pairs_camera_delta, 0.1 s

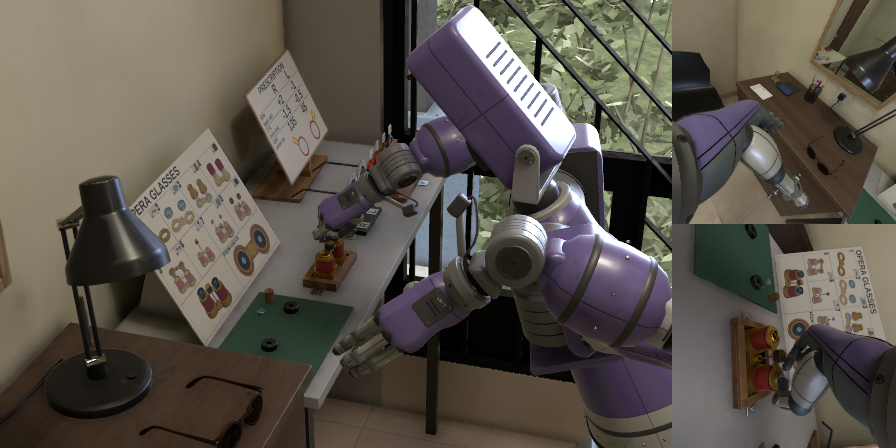R -7 28 2269, -20 53 83, -90 22 -37, 6, tips 18 31 107, 18 60 109, 6 44 64, -10 42 58. L 51 129 1411, -38 29 88, 72 -51 48, 96, tips 15 12 123, 21 -106 124, 4 -106 125, -13 -107 122. Base. Camera 1169, -2 -88 -48

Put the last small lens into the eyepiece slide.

R: position x=-9 y=-5 z=-15 rotation rx=+0.3 ry=+2.0 rz=+1.6 grip=+8 thumb thumb_x=+0 thumb_y=-7 thumb_z=+0 index index_x=-1 index_y=+9 index_z=-1 middle middle_x=+0 middle_y=-1 middle_z=+5 ring ring_x=+0 ring_y=-1 ring_z=+4 | L: position x=+0 y=+0 z=+0 | base forward=+0 left=+0 turn_left=+0.0
